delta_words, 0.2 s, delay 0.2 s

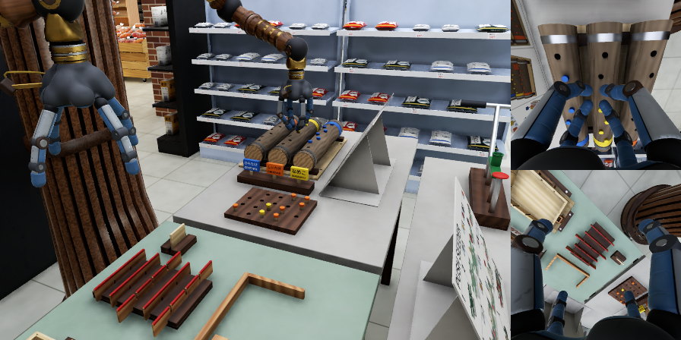R -326 281 707, 0 100 0, 48 0 87, 195, tips 0 -110 179, 109 0 179, 0 109 179, -109 0 179. L 144 468 1456, 0 100 0, -95 0 -31, 26, tips 0 23 179, 23 0 178, 0 -22 179, -23 0 178. Base. Camera 621, -1 41 91, 100 2 0

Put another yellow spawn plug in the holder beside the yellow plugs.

R right 1 down 1 near 1 tipaway 0 L left 27 down 1 near 97 tipaway 0 open 3t500501500i502500500m500498500r498500501 B500500500
